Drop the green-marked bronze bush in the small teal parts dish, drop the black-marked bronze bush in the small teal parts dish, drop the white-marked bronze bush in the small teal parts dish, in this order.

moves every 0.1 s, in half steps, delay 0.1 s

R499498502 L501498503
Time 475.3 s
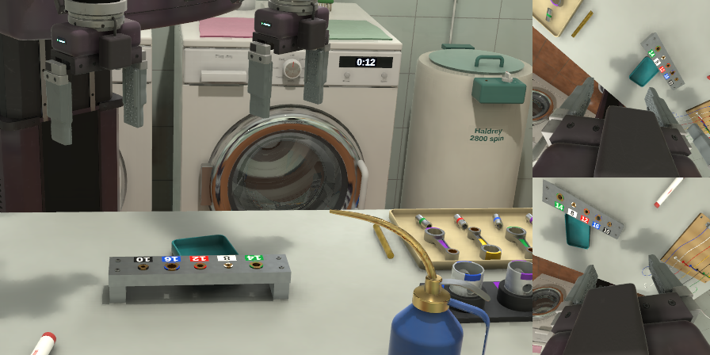C522 R453590505499600501431500428094e440466524 L511588535500600500430500428094e497476576

R510502502500504500500 L525498513500492500500
R525508502500510500500 L563498527500480500500
R550518504500518500500 L584500538500474500500
R575528503498526499460 L586500543500474500500
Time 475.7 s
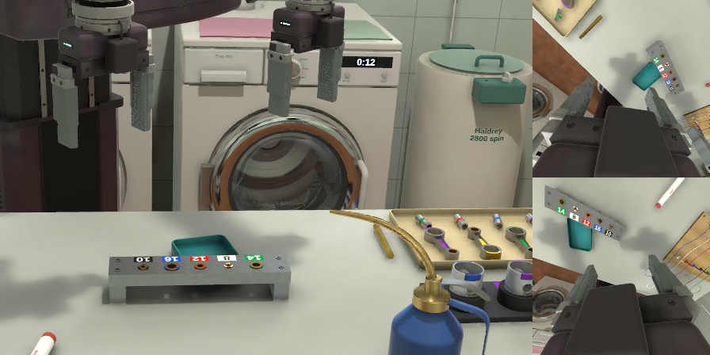C522 R458592505499600501426500433094e444468523 L521588539500600500439500421094e503476578

R592536502498532499460 L561500535500480500500
R601540502499534497464 L527498518
R601540502499536497500
R594540503499536497500
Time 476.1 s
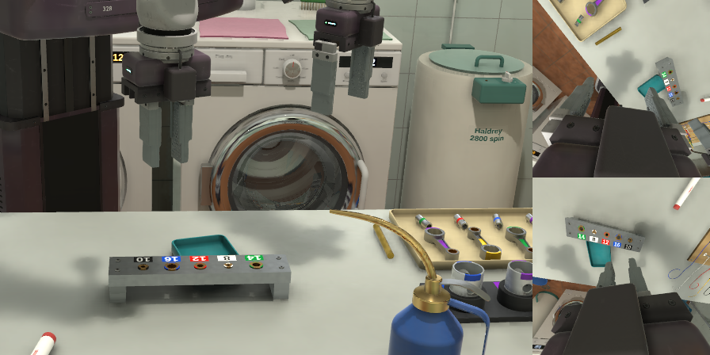C522 R478600505499600500412499453028e458478523 L530588543500600500446500416094e507476581

R586542502500532496500 L497498501
R578544500500530496500
R566544502501528498500
R558544501499524497500
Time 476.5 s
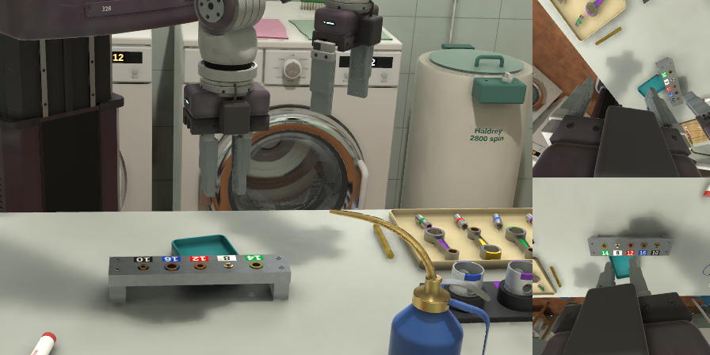C522 R494610505499600500404499473028e469489523 L529588543500600500446500416094e507476581

R547548502499520497500
R534550501499518497500
R523550501499512497500
R513550499
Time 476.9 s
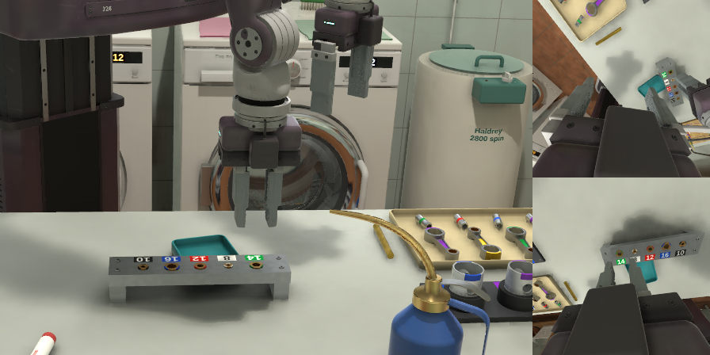C522 R502620505499600500401499486028e475500523 L529588543500600500446500416094e507476581

R506544500
R502534501
R498520499
R497508501
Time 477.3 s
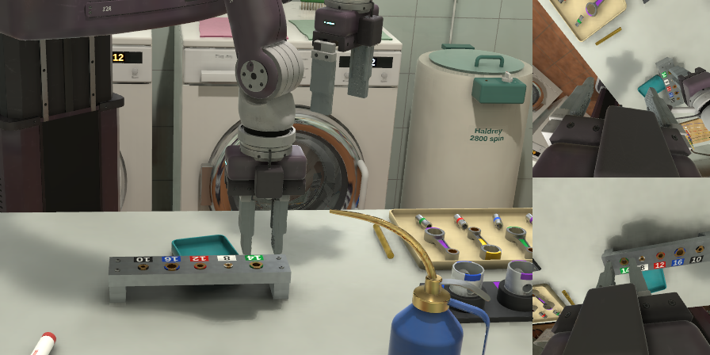C522 R503628505500600500401500486028e477507522 L529588543500600500446500416094e507476581

hold
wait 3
R497498501
R497496501
L497496503
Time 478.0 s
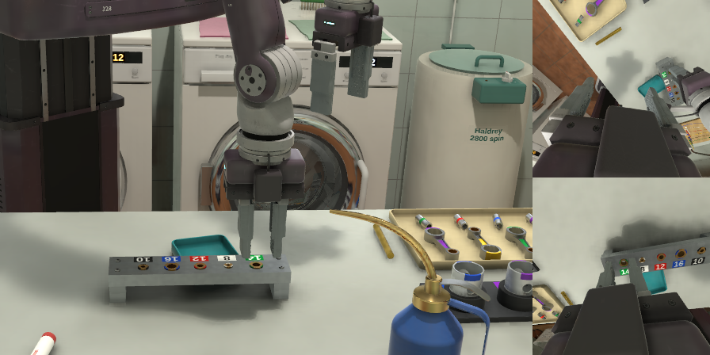C522 R503628505500600500401500486028e477507522 L529588543500600500446500416094e507476581

hold
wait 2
R496500505
R494500508
R492500509
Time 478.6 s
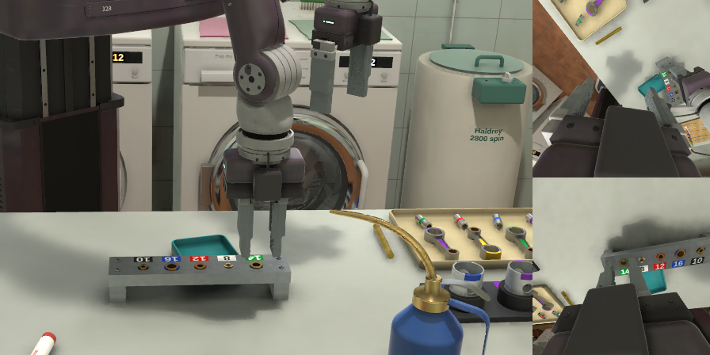C522 R503628506500600500401500486028e477507522 L529588543500600500446500416094e507475581

R494504508
R496508505
R499510502
R500510500
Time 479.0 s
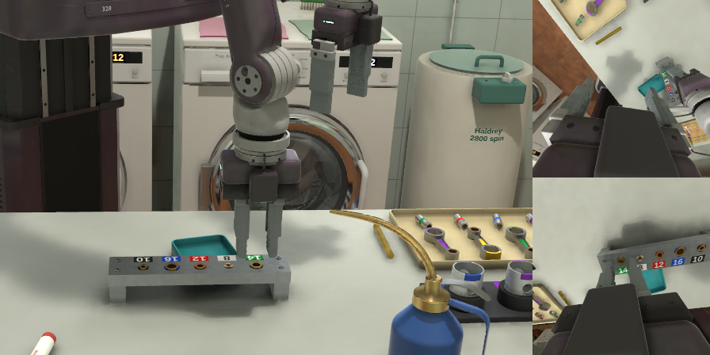C522 R502630507500600500401500486028e477508522 L529588544500600500446500416094e507475581

R499510502
R497510501
R499510502
R499508502
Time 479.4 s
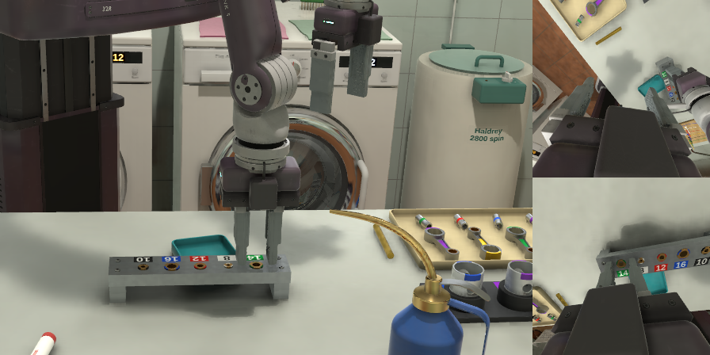C522 R502632507500600500401500486028e478510522 L529588544500600500446500416094e507475581

R499508502
R497510501
R499498502
hold
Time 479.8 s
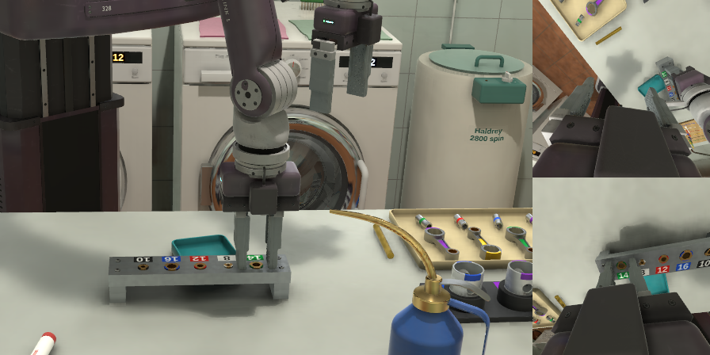C522 R502633507500600500401500486028e478511522 L529588544500600500446500416094e507475581

R500498500
hold
hold
hold
hold
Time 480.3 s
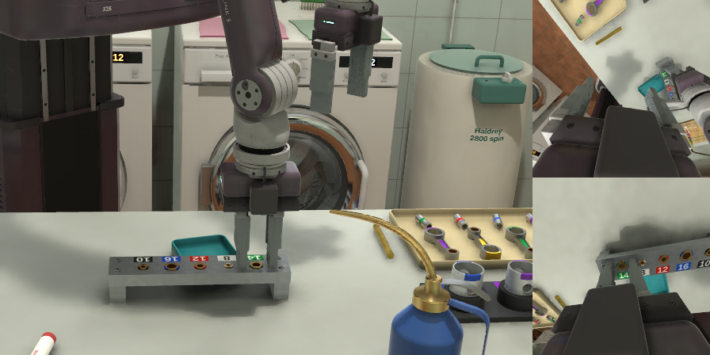C522 R502633507500600500401500486028e478511522 L529588544500600500446500416094e507475581

R497498501
R497498501500500500486
hold
R497498501
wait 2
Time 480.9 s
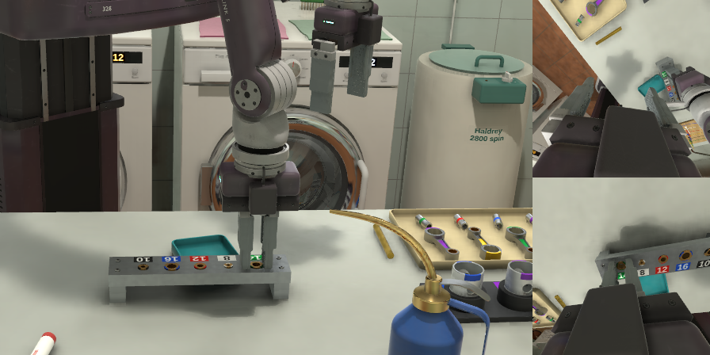C522 R502633507500600500401500486017e478511522 L529588544500600500446500416094e507475581

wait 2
R497492501
R497484501
R499476502
R498472504
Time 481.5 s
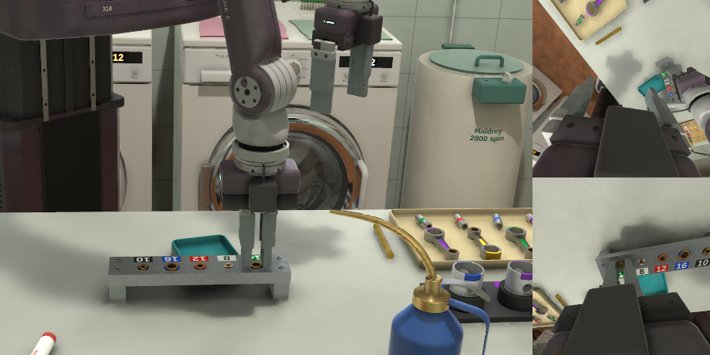C522 R502631507500600500401500486014e477508522 L529588544500600500446500416094e507475581

R488472512
R500508500
hold
hold
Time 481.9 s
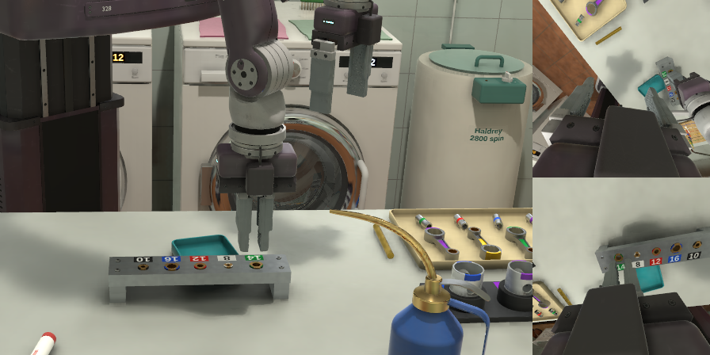C522 R501630507500600500401500486014e477509522 L529588544500600500446500416094e507475581

hold
hold
R497500501500500500514
R498506499
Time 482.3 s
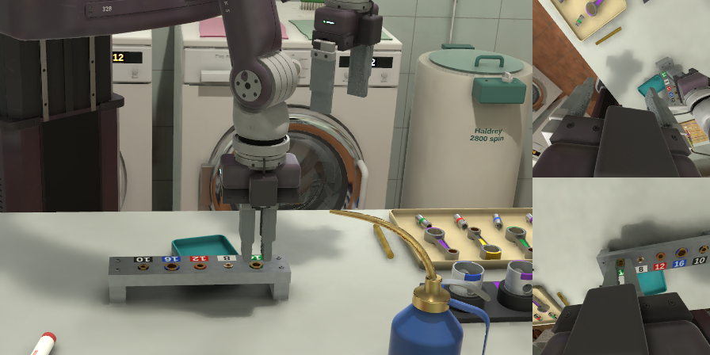C522 R502630507500600500401500486014e477508522 L529588544500600500446500416094e507475581

R501510498
R500510500
R500510500
R499510502
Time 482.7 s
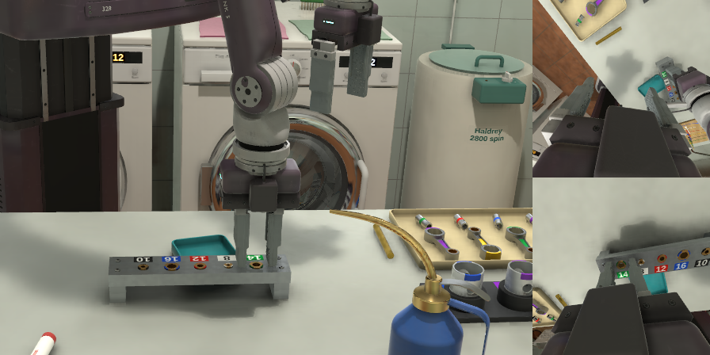C522 R502632506500600500401500486028e478511522 L529588543500600500446500416094e507475581

R499510502
R499498502
hold
hold
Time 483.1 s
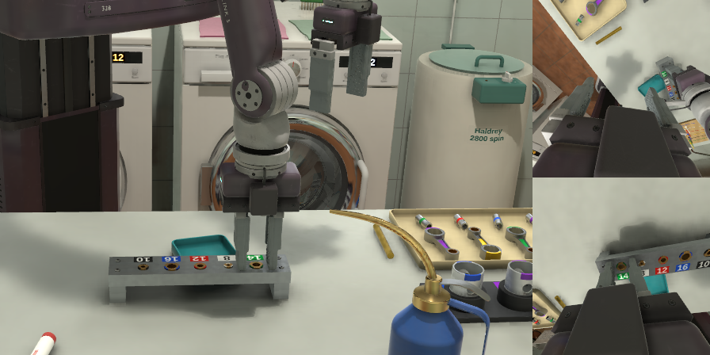C522 R502633506500600500401500486028e478511522 L529588544500600500446500416094e507475581

hold
R497498501
hold
hold
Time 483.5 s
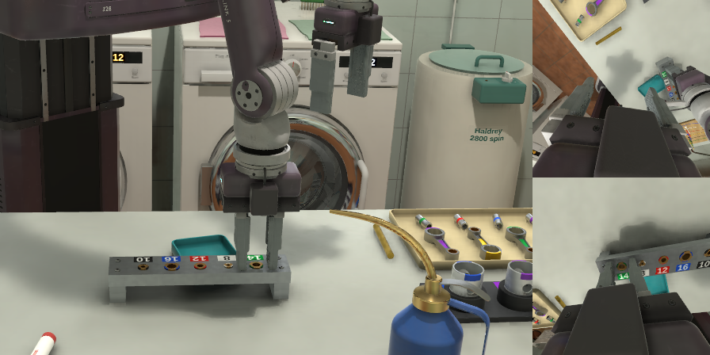C522 R502633506500600500401500486028e478511522 L529588544500600500446500416094e507475581

hold
R497498501500500500486
hold
hold
hold
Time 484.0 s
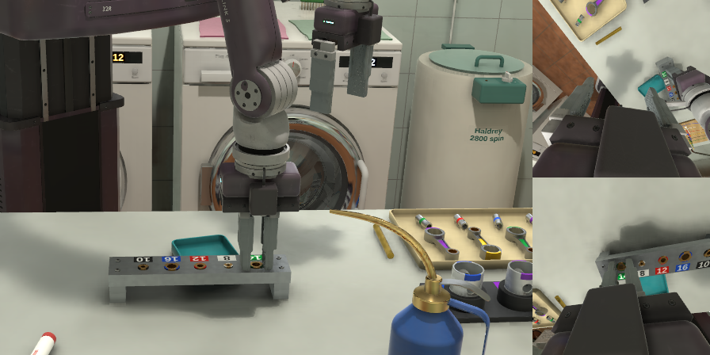C522 R502633506500600500401500486017e478511522 L529588544500600500446500416094e507475581

hold
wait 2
R497492503
R498484504
R499474502
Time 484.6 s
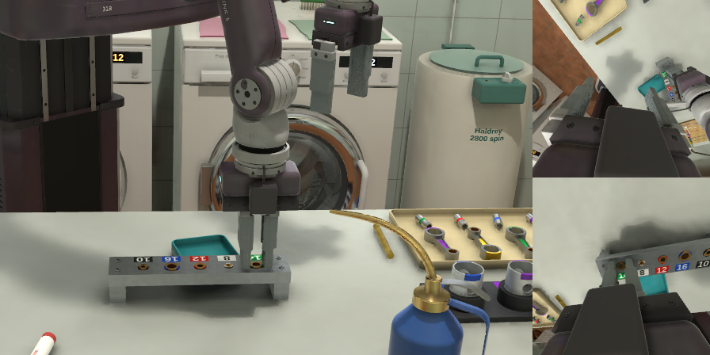C522 R502632507500600500401500486014e477510522 L529588544500600500446500416094e507475581

R497470503
R499498502
hold
R500508500
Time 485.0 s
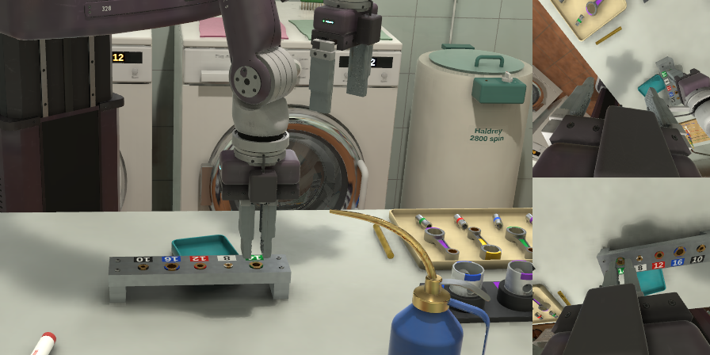C522 R502630507500600500401500486014e477509522 L529588544500600500446500416094e507475581

hold
hold
R499498502500500500514
R499502502
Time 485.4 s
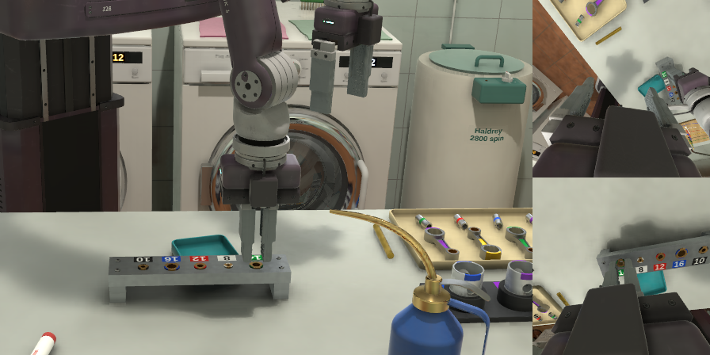C522 R502630507500600500401500486026e477509522 L529588544500600500446500416094e507475581

R499506502
R499508502
R497510501
R497510501
